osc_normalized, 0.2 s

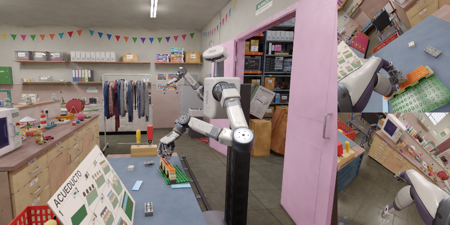R 339 -477 451, 0 0 -100, 100 0 0, 96, tips 15 -12 123, 21 106 124, 4 106 125, -13 107 122, -28 104 102. L 425 294 133, 1 0 -100, -98 -20 -1, 26, tips 15 -25 124, 24 -67 125, 6 -67 125, -10 -43 56, -22 -42 51. Base. Camera 491 1399 522, -7 -99 -13, -100 7 0

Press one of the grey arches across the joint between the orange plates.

[0.000, 0.000, 0.000, 0.000, 0.000, 0.000, -1.00, 0.000, 0.000, 0.000, 0.000, 0.000, 0.000, 0.000, 0.000, 0.000, 0.000, 0.000, 0.000, 0.000, 0.000, 0.000, -0.015, 0.002, -0.073, -0.004, 0.003, 0.025, 0.75, 0.000, 0.000, 0.000, 0.000, 0.000, 0.000, 0.000, 0.000, 0.000, 0.000, 0.000, 0.000, 0.000, 0.000, 0.000, 0.000, 0.000, 0.000]
